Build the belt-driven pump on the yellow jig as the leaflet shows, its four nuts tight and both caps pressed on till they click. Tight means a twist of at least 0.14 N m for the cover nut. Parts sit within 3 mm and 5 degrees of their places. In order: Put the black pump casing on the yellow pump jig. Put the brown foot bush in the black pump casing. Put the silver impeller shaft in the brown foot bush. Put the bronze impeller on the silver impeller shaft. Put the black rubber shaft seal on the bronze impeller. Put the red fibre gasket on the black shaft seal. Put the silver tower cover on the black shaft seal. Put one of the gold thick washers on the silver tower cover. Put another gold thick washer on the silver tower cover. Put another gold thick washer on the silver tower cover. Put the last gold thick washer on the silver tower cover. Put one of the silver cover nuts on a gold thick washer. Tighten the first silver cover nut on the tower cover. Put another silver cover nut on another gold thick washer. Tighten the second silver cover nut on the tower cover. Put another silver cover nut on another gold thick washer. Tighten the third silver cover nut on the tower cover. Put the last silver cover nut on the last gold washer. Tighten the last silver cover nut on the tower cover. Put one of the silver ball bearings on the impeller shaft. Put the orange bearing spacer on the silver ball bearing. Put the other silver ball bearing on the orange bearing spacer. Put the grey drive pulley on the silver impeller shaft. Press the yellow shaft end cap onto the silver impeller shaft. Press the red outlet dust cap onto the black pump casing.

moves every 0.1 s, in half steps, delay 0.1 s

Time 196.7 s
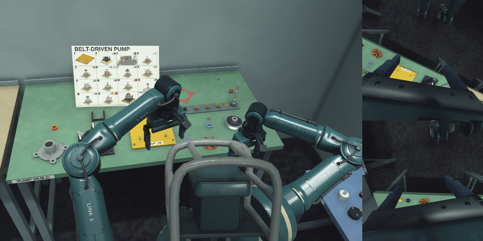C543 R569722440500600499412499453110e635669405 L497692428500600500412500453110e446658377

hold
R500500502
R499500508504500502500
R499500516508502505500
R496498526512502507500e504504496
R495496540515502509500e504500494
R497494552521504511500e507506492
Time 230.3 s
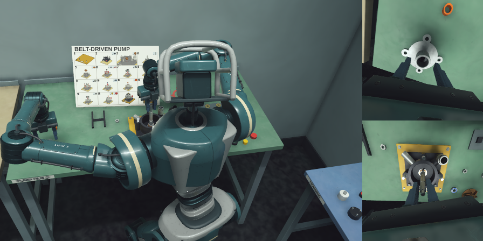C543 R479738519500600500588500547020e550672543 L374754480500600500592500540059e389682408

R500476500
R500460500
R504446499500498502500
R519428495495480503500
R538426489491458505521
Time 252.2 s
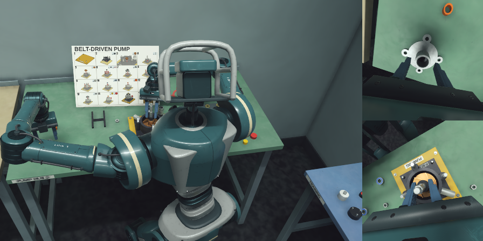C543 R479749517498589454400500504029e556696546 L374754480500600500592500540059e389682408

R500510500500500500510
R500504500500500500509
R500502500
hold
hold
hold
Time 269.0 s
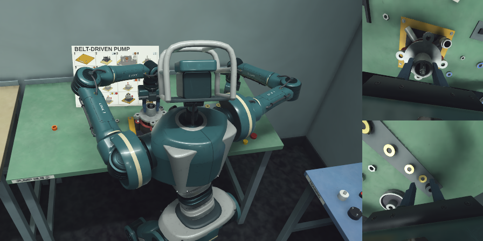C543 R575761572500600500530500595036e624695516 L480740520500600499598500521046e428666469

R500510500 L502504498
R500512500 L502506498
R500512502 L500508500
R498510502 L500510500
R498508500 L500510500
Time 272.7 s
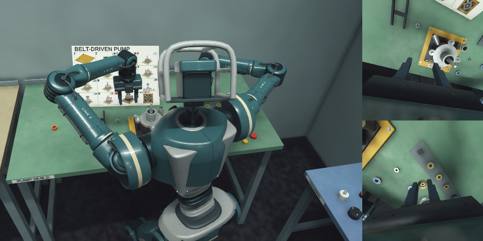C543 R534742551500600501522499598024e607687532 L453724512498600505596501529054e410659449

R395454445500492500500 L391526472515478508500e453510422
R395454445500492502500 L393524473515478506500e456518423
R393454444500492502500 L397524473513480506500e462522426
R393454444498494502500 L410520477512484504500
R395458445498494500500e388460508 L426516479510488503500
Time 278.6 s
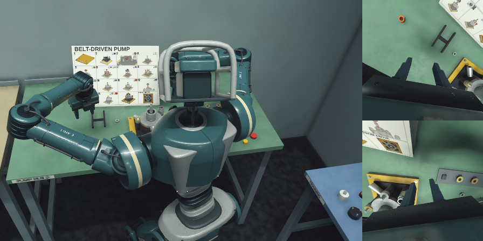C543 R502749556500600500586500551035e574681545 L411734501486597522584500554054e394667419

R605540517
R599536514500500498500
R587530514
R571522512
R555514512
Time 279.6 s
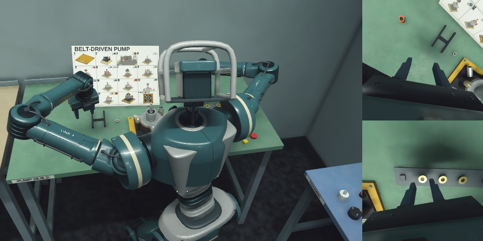C543 R535759562500600500588500547035e603689534 L411734501486597522584500554054e394667419

R500506500
R502514500
R502524500e498498502
R502530500
R500528500
R502526500
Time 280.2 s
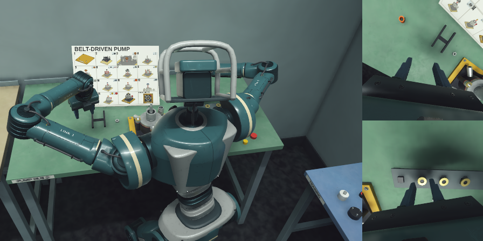C543 R535763562500600500588500547035e603689535 L411734501486597522584500554054e394667419

R500516500
R500508500
hold
hold
R500500500500500500479
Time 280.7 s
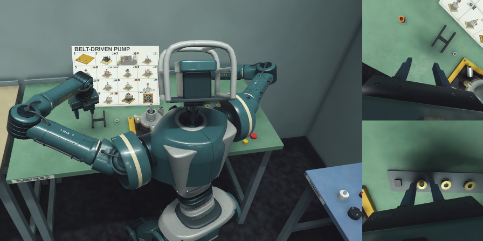C543 R535767562500600500588500547035e602690535 L411734501486597522584500554054e394667419

hold
hold
hold
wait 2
R500490500
R498476498
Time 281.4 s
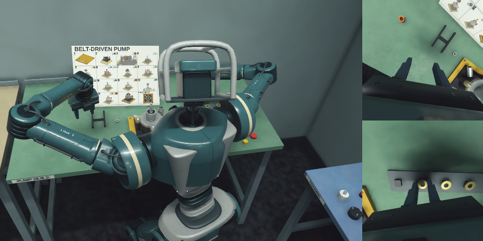C543 R535767562500600500588500547024e602690535 L411734501486597522584500554054e394667419

R491456491500494500500
R477442477500488500500
R453440451500480500500
R432448428500474500500
R421454416498470500500e446470525
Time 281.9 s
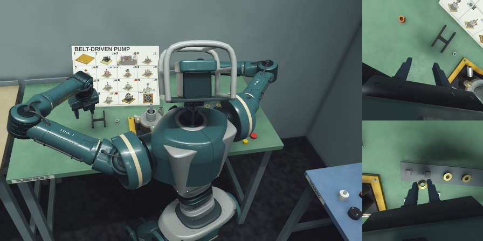C543 R532757559500600501585500552024e601687536 L411734501486597522584500554054e394667419

R418458411498468500500e432464527
R416460411500468500500e419468527
R418464411500468500500e418466523
R425472420498472500500
R433480430498476502500
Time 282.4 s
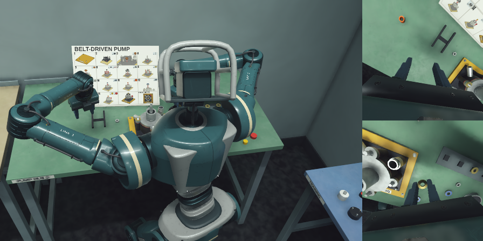C543 R511746536500600501568499574024e583679542 L410734501486597522584500554054e394667419

R449498446498484502500
R467514463500488502500
R482516481500494500500
R493512493
hold
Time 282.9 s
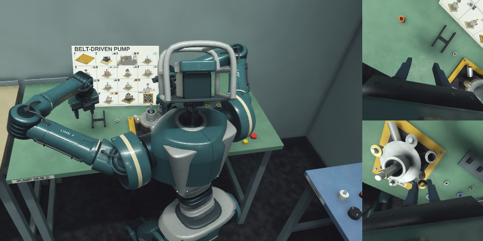C543 R497744521500600500554500584024e568676544 L410734501486597522584500554054e394667419

hold
hold
hold
R500500500500498500500
hold
hold
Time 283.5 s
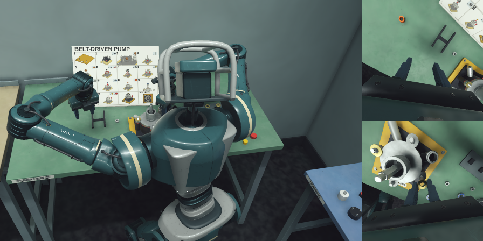C543 R497745520500600500553500585024e567677544 L411734501486597522584500554054e394667419

hold
R495502503
R493504505
R491504505
R491502505
R491502505
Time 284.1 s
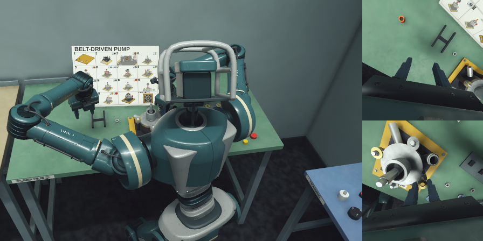C543 R496746521500600500553500585024e566677545 L411734501486597522584500554054e394667419

R493502503502500500500
R498504502
R500508502
R500510500
R500510500
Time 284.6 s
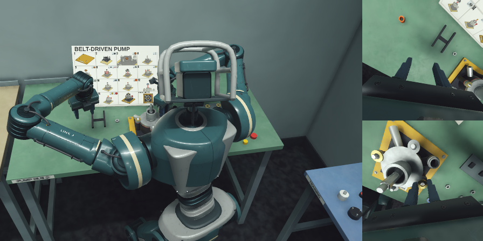C543 R494747522500600501553499585024e565678545 L411734501486597522584500554054e394667419

R500508500
R500508500
R500510500
R500510500
R500508500
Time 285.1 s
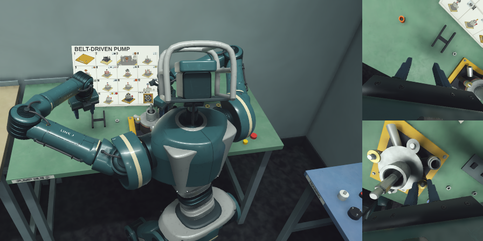C543 R494749522500600501553499585024e564679545 L411734501486597522584500554054e394667419

R500506500500500500510
R500504500500500500509
hold
hold
hold
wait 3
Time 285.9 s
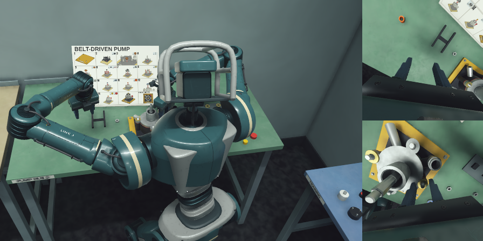C543 R494751522500600501553499585032e564680545 L411734501486597522584500554054e394667419

hold
R500490500
R502476500500502500500
R511456508500510500500
R525444520500520500503
R553462542500532500500e570486490
R580492562500542500500e599500484
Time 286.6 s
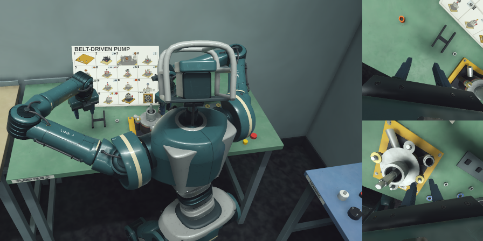C543 R497743524500600501559499581036e569676544 L410734501486597522584500554054e394667419

R593518572498548500500
R593532572498552500500
R593538572500554500500
R591540572500552500500
R593540572500552498500
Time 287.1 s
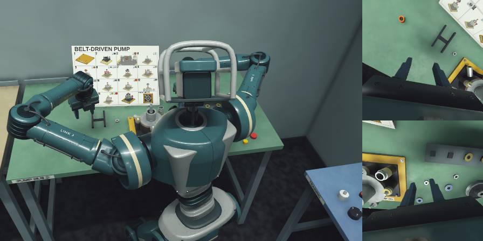C543 R517745540500600500586500552036e595682538 L411734501486597522584500554054e394667419

R591538570500550498500
R584536563500544498500e549520469
R575532557502536500500e536510473
R560524547502528500500e529510478
R546518535500520500500
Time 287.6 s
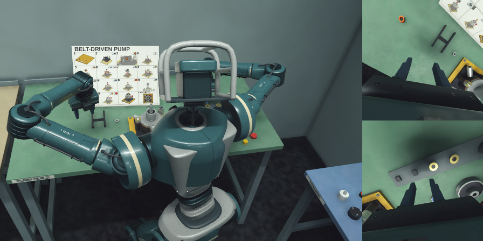C543 R542756560500600500600500507036e610688530 L411734501486597522584500554054e394667419

R529512522500512498500
R516506514
hold
R502500500500502500500
hold
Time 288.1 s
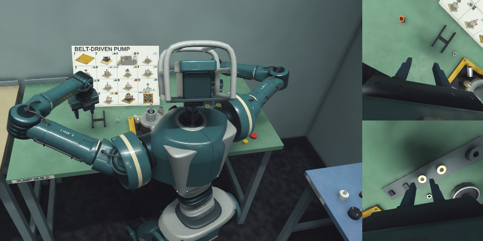C543 R549759566500600500600500497036e613690527 L410734501486597522584500554054e394667419

R500500500500500500500
hold
hold
R498506500
R498514500
R500524500
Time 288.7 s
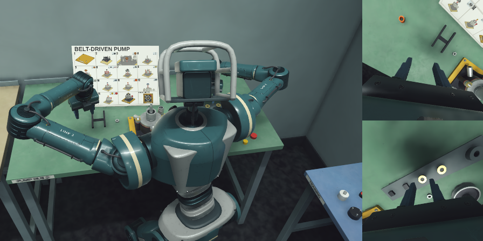C543 R549760566500600500600500496036e613690527 L411734501486597522584500554054e394667419

R500530502
R500528502
R500524500
R500516500
R500508500
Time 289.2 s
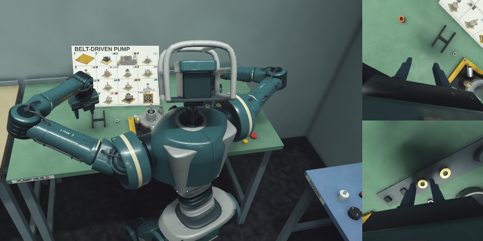C543 R549767566500600500600500496036e612691529 L411734501486597522584500554054e394667419

hold
hold
R500500500500500500479
hold
hold
hold
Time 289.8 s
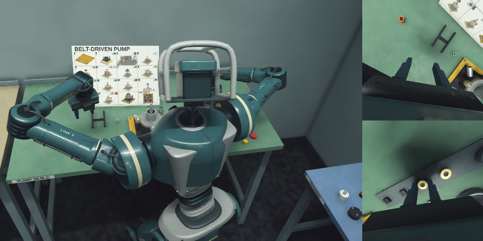C543 R549767566500600500600500496026e612692529 L411734501486597522584500554054e394667419

hold
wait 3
R500490498
R496476497
R485458494
R468446485
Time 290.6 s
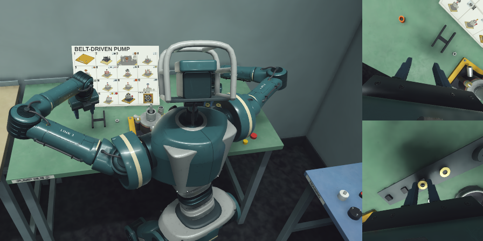C543 R548764565500600500600500496024e612691528 L411734501486597522584500554054e394667419

R438442471
R409446457e449468535
R396454451500496500500e434464541
R392460448500490500500e421464541
R392464448500480502500
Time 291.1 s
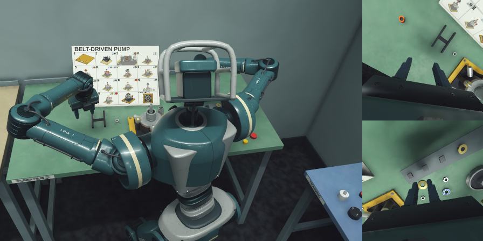C543 R528750555501600500600499498024e602685535 L410734501486597522584500554054e394667419

R390462448500474502500
R390464448500470502500
R390464448500468502500
R391466446498466500500e395468513
R392470448498468500500
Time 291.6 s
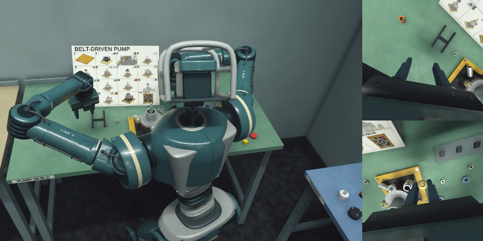C543 R499740541500600500597500524024e577677543 L411734501486597522584500554054e394667419

R404488454500472502500
R419510460500476502500
R445530474500482502500
R470540486500488500500
R488532496
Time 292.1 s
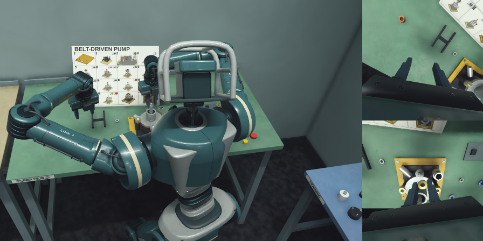C543 R479741531500600500590500544024e553675544 L410734501486597522584500554054e394667419

R498518500500498500500
R500508500
hold
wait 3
R500500502
R499502506
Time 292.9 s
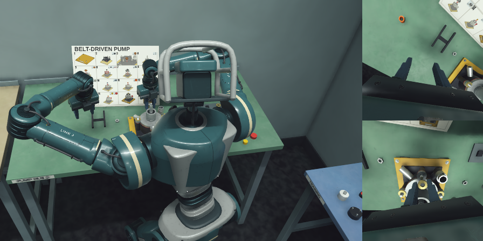C543 R478745530500600500589500546024e551678544 L411734501486597522584500554054e394667419

R497502508
R495502509
R495502509500500502500
R497502508
R497502508
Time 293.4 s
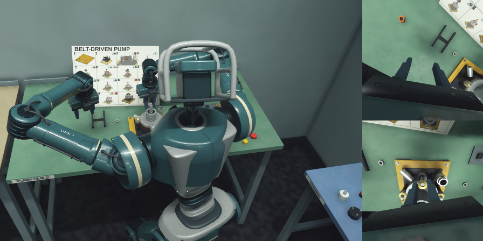C543 R477746532500600500589500546024e550678544 L411734501486597522584500554054e394667419

R497502506
R497502504
R500504502
R500508500
R500510500
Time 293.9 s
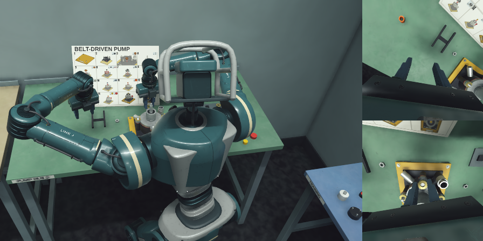C543 R476746534499600500589501546024e550679544 L411734501486597522584500554054e394667419

R500510500
R500510500
R500510498
R500508500
R500508500
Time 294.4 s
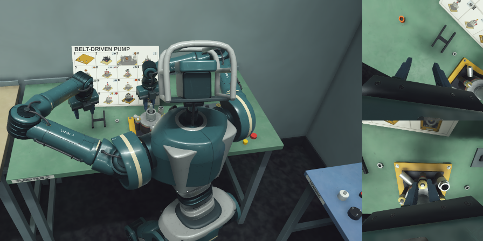C543 R476749534499600500589501546024e550680544 L411734501486597522584500554054e394667419

R500508500
R500506500500500500510
R500502500500500500509
hold
R500500500
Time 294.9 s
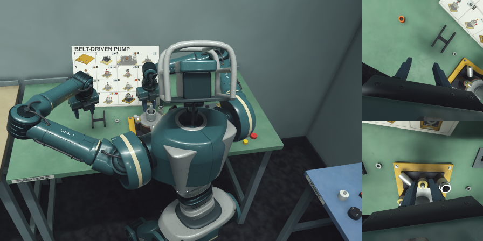C543 R476751534499600500589501546033e550681544 L411734501486597522584500554054e394667419

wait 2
R500490500
R502476500
R513456506
R531446512500500500503
R563458525
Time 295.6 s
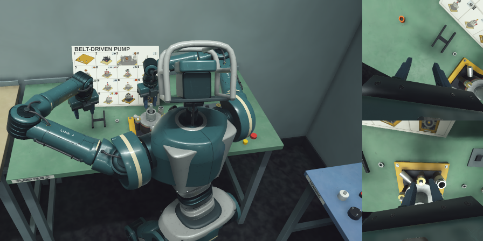C543 R478744534499600500589501546033e551679544 L410734501486597522584500554054e394667419

R594482536e597488500
R607504542500504500500
R609518542500510498500
R607528542498524498500
R609530544498538498500
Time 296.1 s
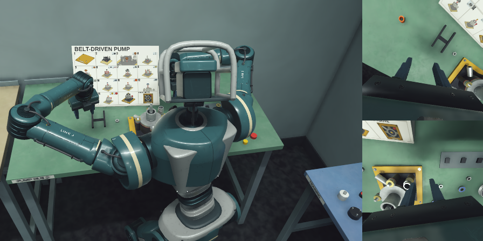C543 R500742543499600500590501543036e576678544 L411734501486597522584500554054e394667419

R607530544500548498500
R607528542500552498500
R607528540500554500500
R609528542500556500500e581520453
R609528542500556498500
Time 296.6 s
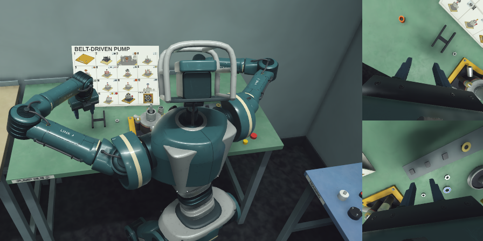C543 R532751556499600499600501496036e602686535 L411734501486597522584500554054e394667419

R605528541500556498500
R598528538500548498500
R586524535500538498500
R569518526500530498500
R554514520500522498500
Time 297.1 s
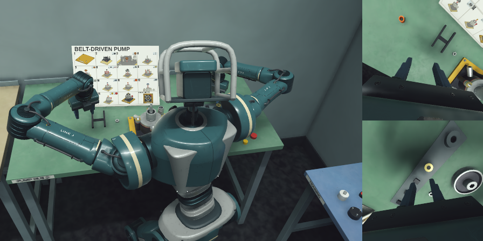C543 R557757566500600500589500454036e617691523 L411734501486597522584500554054e394667419

R534508513502512500500
R519504509502506500500
hold
R502500502
hold
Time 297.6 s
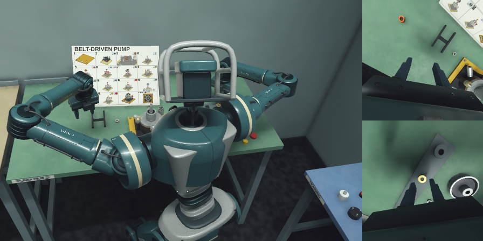C543 R564759569500600500584500447036e621693520 L411734501486597522584500554054e394667419

hold
R500508500
R500516500
R500524502
R500528502
R498528502
R500524500
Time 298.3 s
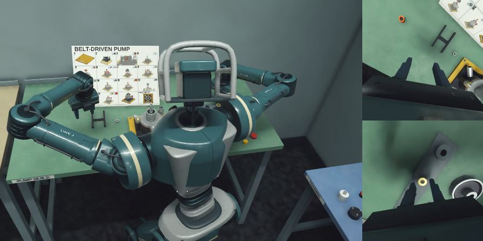C543 R564764569500600500585500447036e620693521 L411734501486597522584500554054e394667419

R500516500
R500508500
hold
hold
R500500500500500500479
hold
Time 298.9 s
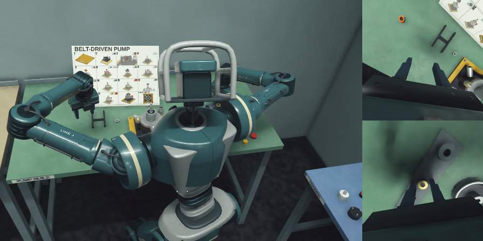C543 R563767569500600500585500447036e619694521 L411734501486597522584500554054e394667419

R500502500
hold
hold
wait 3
R500492500
R498478500
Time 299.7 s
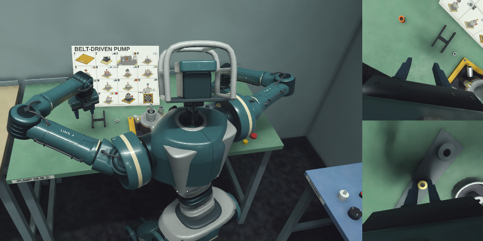C543 R564767569500600500585500447024e619694521 L411734501486597522584500554054e394667419

R487458490500494500500
R473440478500486500500
R450452456500476500500
R426460441498468500500
R415468429500464500500e470478526
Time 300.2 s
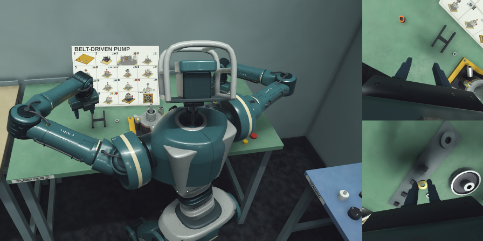C543 R556757563500600501591501458024e619693521 L411734501486597522584500554054e394667419

R412474427500460500500
R412478427500458500500
R412480425498456500500
R410480424498456502500
R410480424498454502500
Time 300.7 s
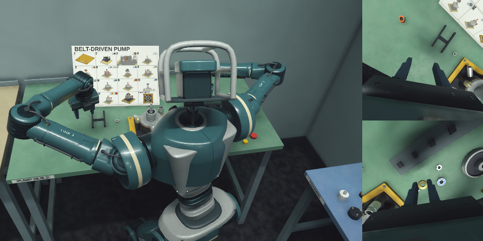C543 R533750543501600501600499495024e609687531 L411734501486597522584500554054e394667419

R410480426500454502500e411468544
R412480427500454500500e403466541
R412480427500456500500e394466533
R412480425498456502500e389470525
R412480427498458502500e387474516
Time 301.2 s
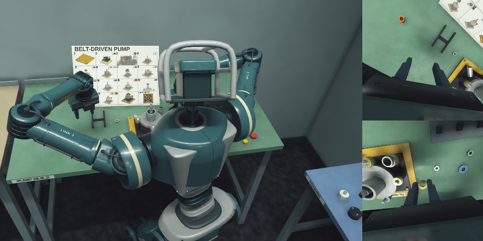C543 R509745523501600501593499536024e584678542 L411734501486597522584500554054e394667419

R412484427500462502500e382478507
R419492432500466502500e391486501
R430498441500472500500
R448508456500480500500
R464516469500486502500
